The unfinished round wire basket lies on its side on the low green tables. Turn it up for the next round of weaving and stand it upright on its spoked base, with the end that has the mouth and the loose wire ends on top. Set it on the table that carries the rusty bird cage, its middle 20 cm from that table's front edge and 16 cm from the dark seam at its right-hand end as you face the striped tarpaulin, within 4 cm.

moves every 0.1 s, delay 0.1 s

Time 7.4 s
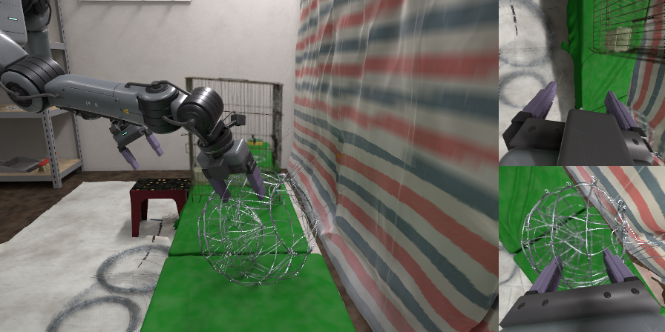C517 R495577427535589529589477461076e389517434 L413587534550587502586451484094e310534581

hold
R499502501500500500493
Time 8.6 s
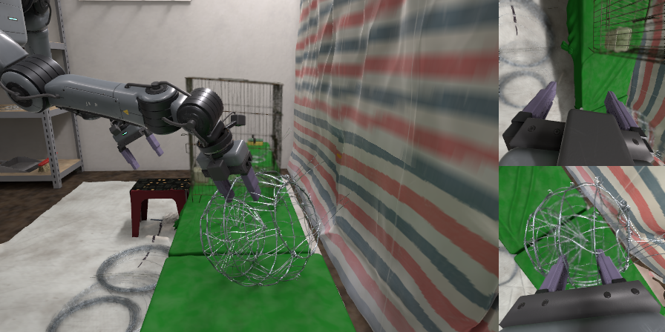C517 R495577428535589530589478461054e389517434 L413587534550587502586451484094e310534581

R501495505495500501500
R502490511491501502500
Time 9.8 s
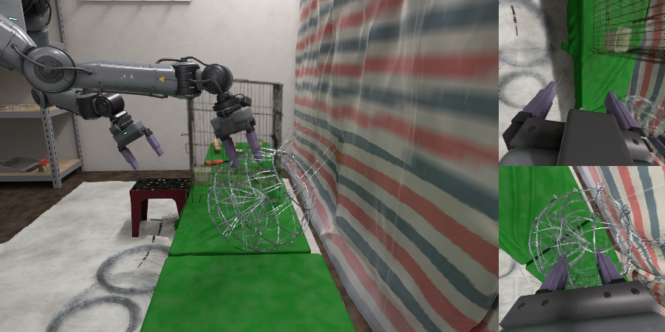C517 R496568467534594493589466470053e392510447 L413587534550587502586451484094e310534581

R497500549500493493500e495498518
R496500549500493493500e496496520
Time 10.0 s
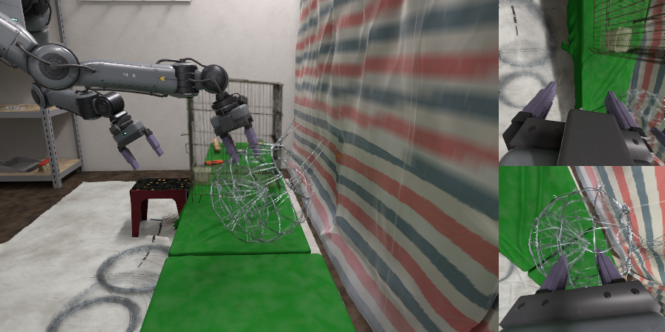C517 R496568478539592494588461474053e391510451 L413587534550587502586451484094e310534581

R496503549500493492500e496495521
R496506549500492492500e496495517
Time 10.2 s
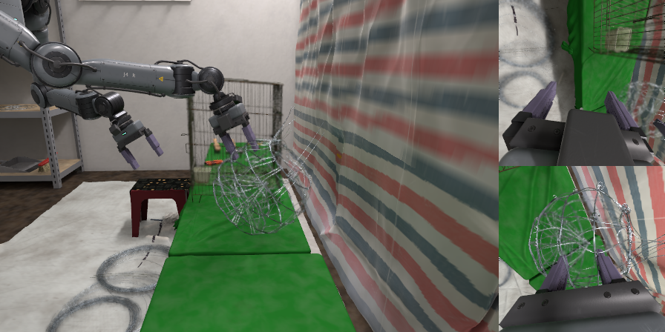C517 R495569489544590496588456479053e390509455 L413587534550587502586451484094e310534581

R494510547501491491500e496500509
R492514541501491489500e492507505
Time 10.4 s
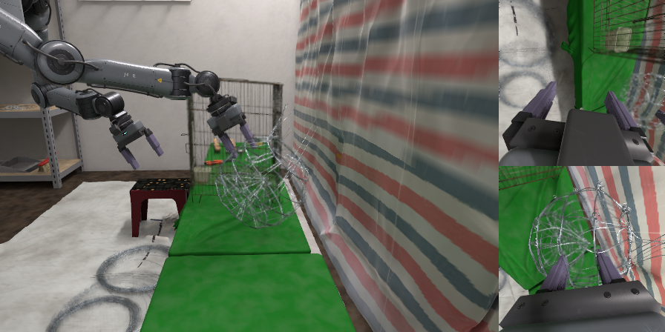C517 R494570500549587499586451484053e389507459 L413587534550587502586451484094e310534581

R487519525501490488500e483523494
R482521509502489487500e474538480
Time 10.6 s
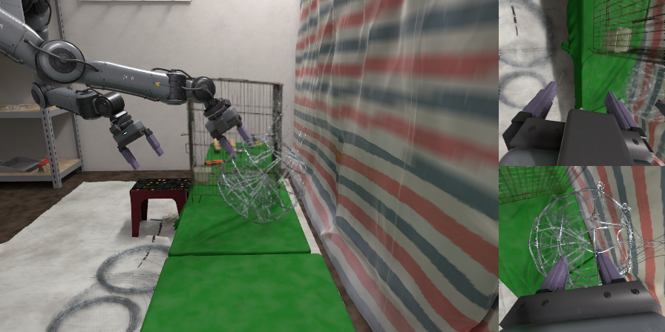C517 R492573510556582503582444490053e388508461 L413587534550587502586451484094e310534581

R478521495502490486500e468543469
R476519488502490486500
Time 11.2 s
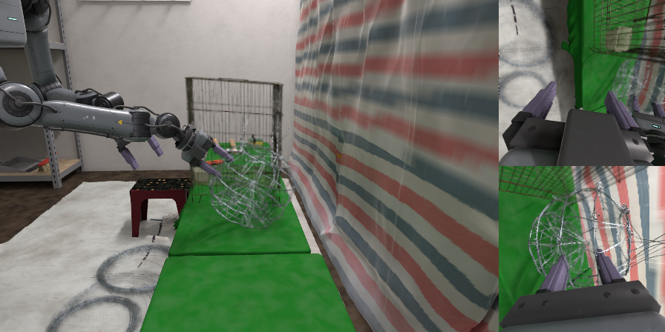C517 R478586507577560522561421504053e368531441 L413587533550587502586451484094e310534581

R481518486500491486500
R483517486500491486500
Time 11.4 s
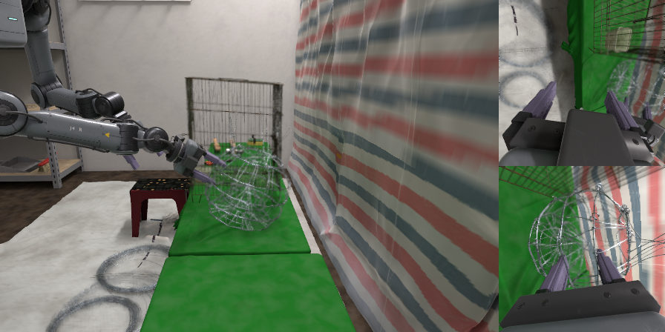C517 R473590505581552528552415507053e362534435 L413587534550587502586451484094e310534581

R486516487500491487500
R488513488500492488500
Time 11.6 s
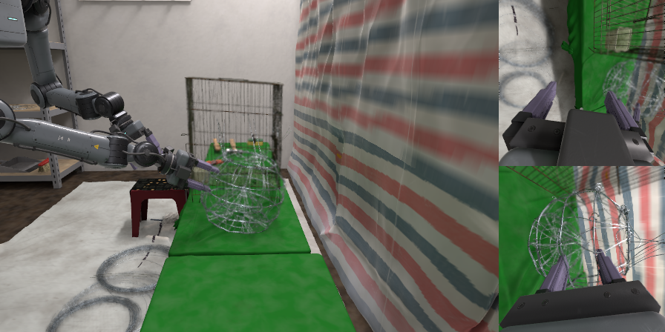C517 R469594502584543534542410510053e359536430 L413587534550587502586451484094e310534581

R491509491499494490500
R494505493499496493500
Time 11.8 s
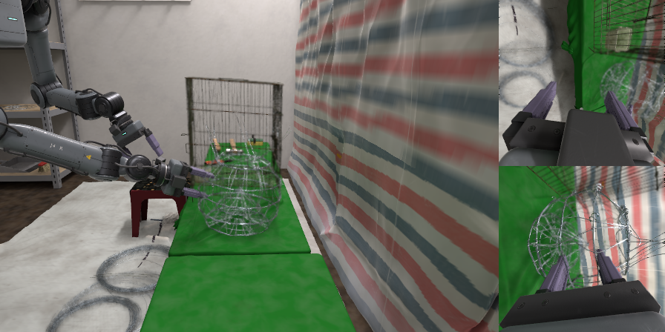C517 R466597499585535539533406513053e358537427 L413587534550587502586451484094e310534581

R497502496500497496500
hold
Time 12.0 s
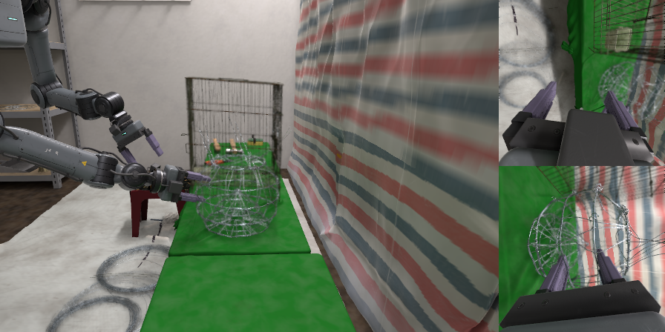C517 R465598497585531542527405515053e357537426 L413587534550587502586451484094e310534581

hold
hold
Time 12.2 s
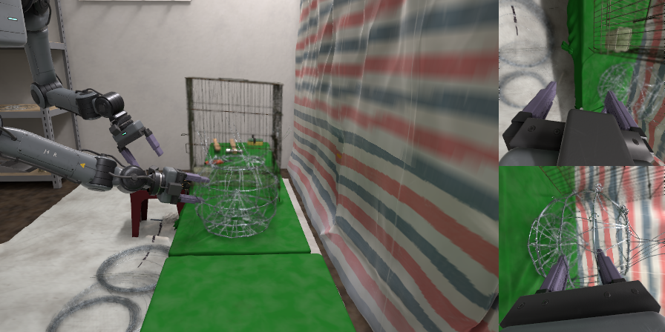C517 R464599497585530543526405515053e357537425 L413587534550587502586451484094e310534581

hold
hold
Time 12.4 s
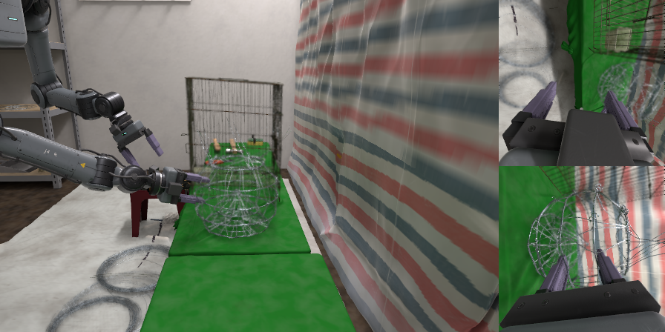C517 R465599497585530543526405515053e357537425 L413587534550587502586451484094e310534581

R501498500
hold
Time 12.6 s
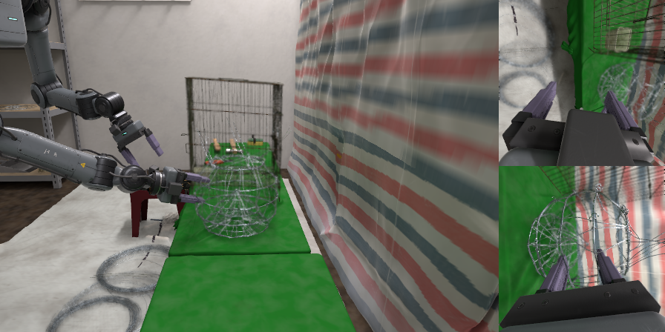C517 R465599497585530543526405515053e357537425 L413587534550587502586451484094e310534581

hold
hold
R500500500
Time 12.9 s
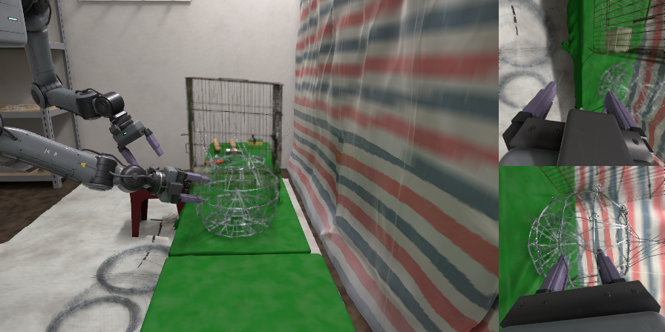C517 R465599497585530543526405515053e357537425 L413587534550587502586451484094e310534581

R500502500
R500504500
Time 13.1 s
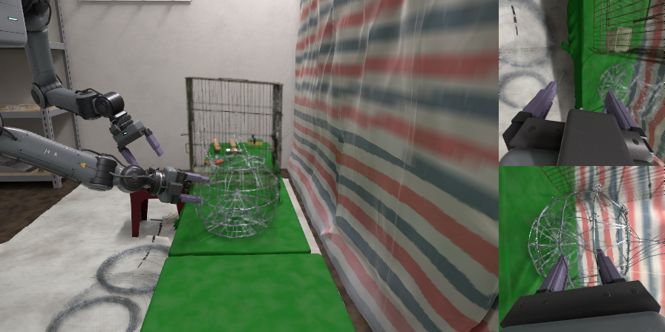C517 R465599497585530543526405515053e357537425 L413587534550587502586451484094e310534581

R500500500
hold
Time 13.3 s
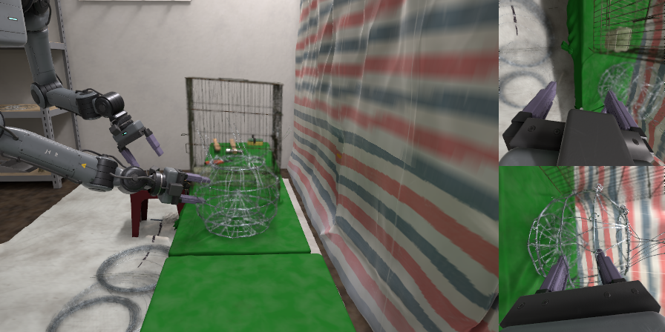C517 R465599497585529543525404514054e357537426 L413587534550587502586451484094e310534581

R499499500
hold
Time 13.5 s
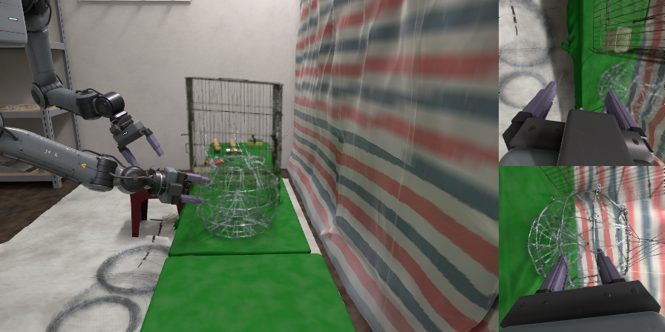C517 R465599497585530543526405515053e357537426 L413587534550587502586451484094e310534581

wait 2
R500499501500500499523
R500500501500500500500
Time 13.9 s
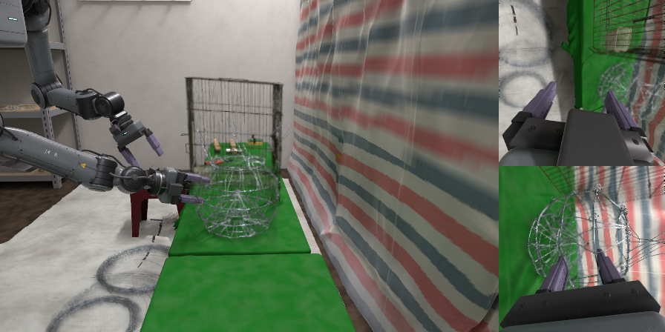C517 R465599497585530543526405515053e357537425 L413587534550587502586451484094e310534581

hold
hold
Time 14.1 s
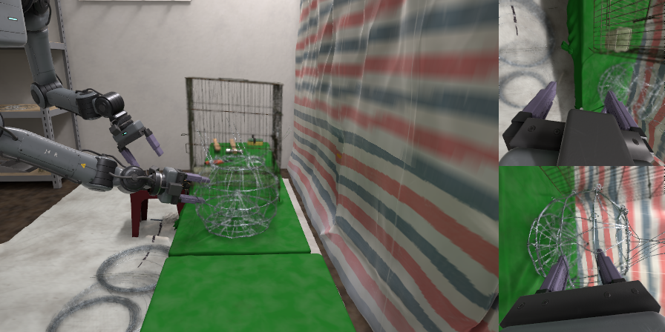C517 R465599497585530543526405515053e357537426 L413587534550587502586451484094e310534581

hold
R499500500
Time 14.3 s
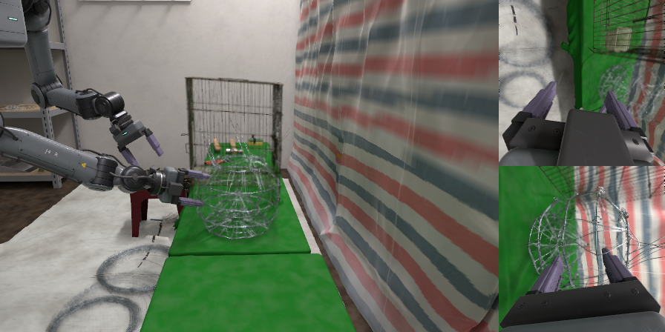C517 R465599497585530543526405515076e357537426 L413587534550587502586451484094e310534581

hold
R493499496
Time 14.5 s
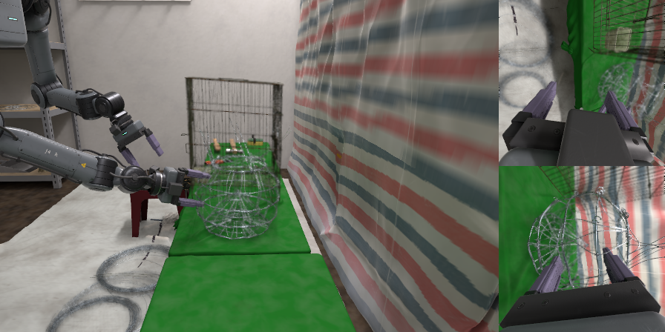C517 R465599497585530543526405515076e357537426 L413587534550587502586451484094e310534581

R482498491
R471496485
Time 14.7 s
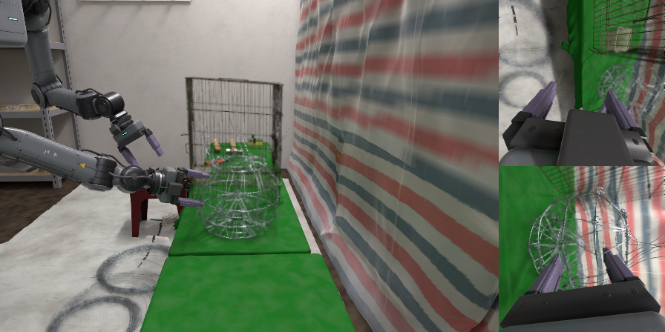C517 R464599497585530543526405515076e356537424 L413587534550587502586451484094e310534581

R464492482
R466489483
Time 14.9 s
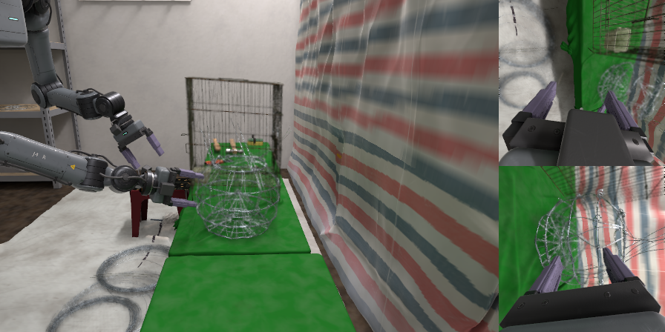C517 R458598494585530543526405515076e350539419 L413587534550587502586451484094e310534581

R474489487e480499475
R486492493
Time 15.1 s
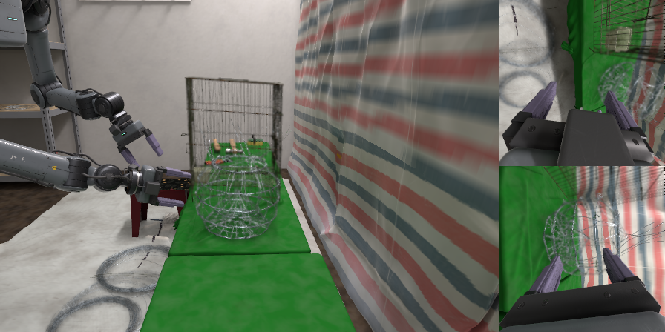C517 R450595489585530543526405515076e343539412 L413587533550587502586451484094e310534581

R496497497
R500500500
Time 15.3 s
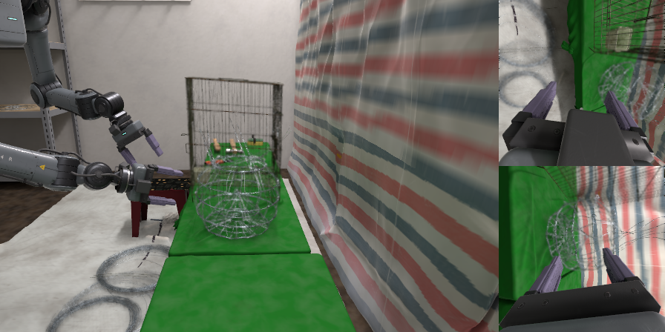C517 R446593487585530543526405515076e341539408 L413587533550587502586451484094e310534581

hold
hold
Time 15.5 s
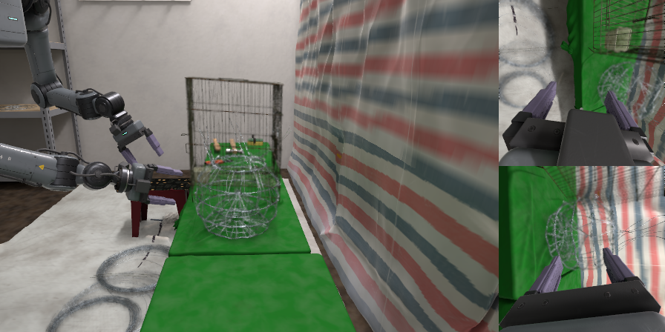C517 R446593487585530543526405515076e340539408 L413587534550587502586451484094e310534581

hold
hold
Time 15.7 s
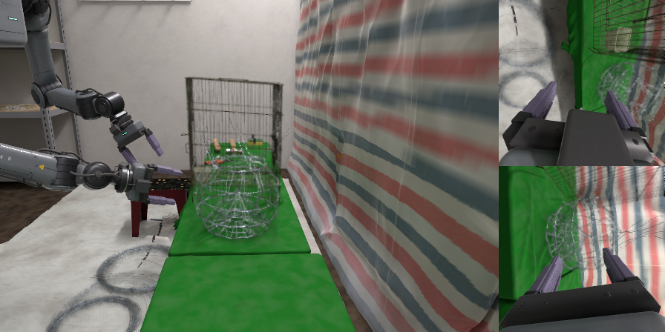C517 R446593487585530543526405515076e340539408 L413587534550587502586451484094e310534581

R500501500
hold
hold
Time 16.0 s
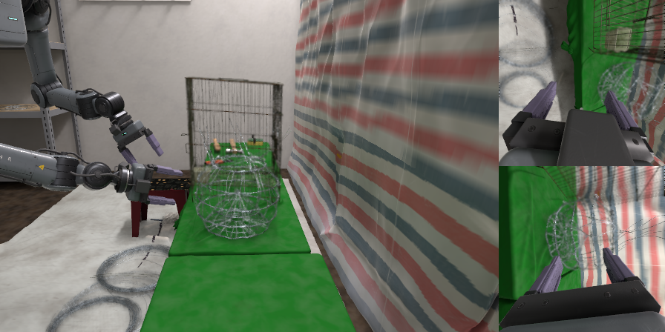C517 R446594487585530543526405515076e340539408 L413587534550587502586451484094e310534581

hold
hold
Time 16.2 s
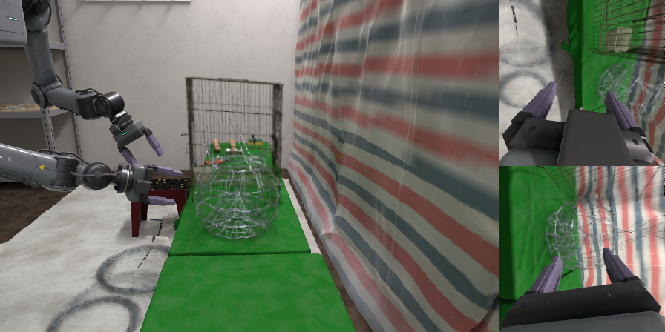C517 R446594487585530543526405515076e340539408 L413587534550587502586451484094e310534581

hold
hold
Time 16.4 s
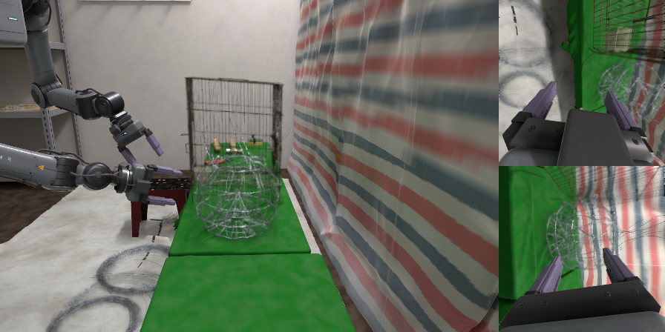C517 R446594487585530543526405515076e340539408 L413587534550587502586451484094e310534581

hold
hold
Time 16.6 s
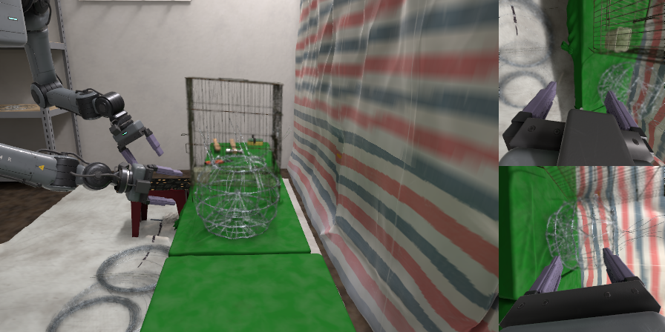C517 R446594487585530543526405515076e340539408 L413587534550587502586451484094e310534581

hold
hold
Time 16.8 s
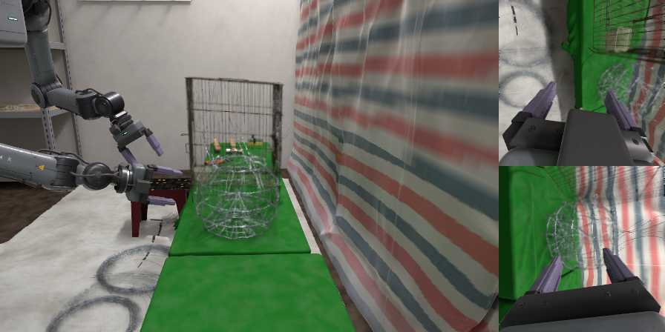C517 R446594487585530543526405515076e340539408 L413587534550587502586451484094e310534581

done
